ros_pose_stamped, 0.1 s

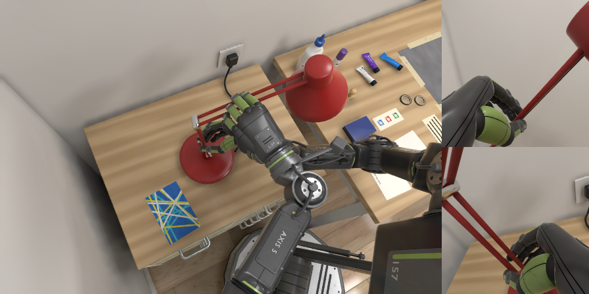R 509 -244 882, 73 43 -53, 51 -86 0, 15, tips 17 33 123, 23 59 124, 4 65 125, -12 63 121, -28 62 109. L 444 -281 1087, 52 -64 -57, -64 14 -75, 4, tips 17 -38 124, 21 -57 125, 5 -56 126, -12 -50 122, -28 -53 110. Camera 448 49 1646, 2 -36 -93, -94 -31 11
right_pose: {position: {x: 0.5087, y: -0.2442, z: 0.8821}, orientation: {x: -0.845, y: -0.230, z: -0.466, w: 0.127}}
right_gripper: {position: 0.0147}
right_thumb: {thumb_x: 0.0166, thumb_y: 0.0325, thumb_z: 0.1234}
right_index: {index_x: 0.0229, index_y: 0.0594, index_z: 0.1243}
right_middle: {middle_x: 0.0041, middle_y: 0.0650, middle_z: 0.1249}
right_ring: {ring_x: -0.0122, ring_y: 0.0626, ring_z: 0.1214}
right_little: {little_x: -0.0276, little_y: 0.0616, little_z: 0.1092}
left_pose: {position: {x: 0.4442, y: -0.2811, z: 1.0867}, orientation: {x: -0.465, y: 0.753, z: -0.461, w: 0.062}}
left_gripper: {position: 0.0042}
left_thumb: {thumb_x: 0.0170, thumb_y: -0.0376, thumb_z: 0.1237}
left_index: {index_x: 0.0205, index_y: -0.0575, index_z: 0.1253}
left_middle: {middle_x: 0.0049, middle_y: -0.0562, middle_z: 0.1256}
left_ring: {ring_x: -0.0119, ring_y: -0.0504, ring_z: 0.1215}
left_little: {little_x: -0.0277, little_y: -0.0533, little_z: 0.1095}

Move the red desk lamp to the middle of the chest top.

right_pose: {position: {x: 0.5074, y: -0.2442, z: 0.8853}, orientation: {x: -0.843, y: -0.228, z: -0.469, w: 0.131}}
right_gripper: {position: 0.0005}
right_thumb: {thumb_x: 0.0201, thumb_y: 0.0679, thumb_z: 0.1055}
right_index: {index_x: 0.0204, index_y: 0.0415, index_z: 0.1166}
right_middle: {middle_x: 0.0044, middle_y: 0.0541, middle_z: 0.1209}
right_ring: {ring_x: -0.0115, ring_y: 0.0552, ring_z: 0.1194}
right_little: {little_x: -0.0274, little_y: 0.0612, little_z: 0.1095}
left_pose: {position: {x: 0.4434, y: -0.2809, z: 1.0906}, orientation: {x: -0.464, y: 0.757, z: -0.456, w: 0.057}}
left_gripper: {position: 0.0000}
left_thumb: {thumb_x: 0.0181, thumb_y: -0.0757, thumb_z: 0.1027}
left_index: {index_x: 0.0193, index_y: -0.0342, index_z: 0.1146}
left_middle: {middle_x: 0.0050, middle_y: -0.0419, middle_z: 0.1175}
left_ring: {ring_x: -0.0112, ring_y: -0.0455, ring_z: 0.1194}
left_little: {little_x: -0.0276, little_y: -0.0532, little_z: 0.1095}
